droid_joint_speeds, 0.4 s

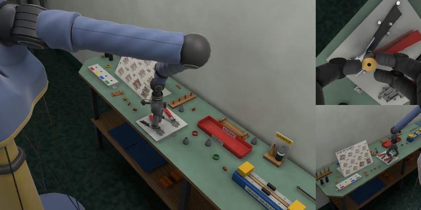R joints 46 89 -88 114 -50 -17 106, 391 -627 55, 0 0 -100, 100 5 0, 19, tips 0 -22 158, 15 20 161, -15 20 161. Torso joints 911. Base. Camera -801 -862 1163, 77 15 -63, 21 -98 2

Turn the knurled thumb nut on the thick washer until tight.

[-0.06, 0.00, 0.06, -0.01, 0.00, 0.01, -1.83, 0.87, 0.000, 0.000, 0.000, 0.000, 0.000, 0.000, 0.000, 0.000, 0.000, 0.000, 0.000, 0.000, 0.000]
